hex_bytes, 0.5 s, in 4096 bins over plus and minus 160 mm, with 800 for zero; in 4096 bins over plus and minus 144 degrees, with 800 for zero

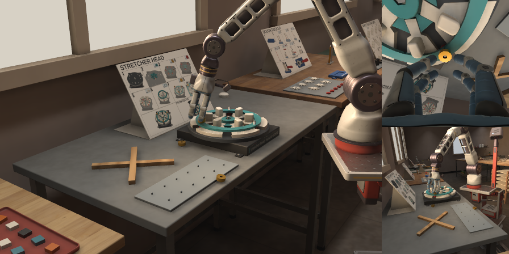R 14 479 1463, -24 97 4, -17 0 -99, 32, tips 18 -24 146, 18 24 146, -18 23 146, -18 -24 146. Base. Camera 584, -1 34 94, 100 2 0

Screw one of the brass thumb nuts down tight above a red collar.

82C85686B7AE8016B8BE2800800800800800800800800800800800800800800800
